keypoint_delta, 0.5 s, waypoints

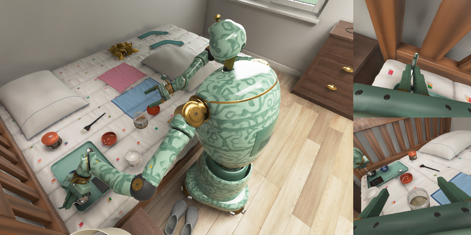R -149 712 744, -90 32 -31, -32 0 95, 110. L -448 817 194, -45 61 -65, -83 0 56, 7. Base. Camera 923, 2 76 65, 100 -2 0

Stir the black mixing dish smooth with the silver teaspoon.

R500500500 L494496497534516493526516505 B500500500
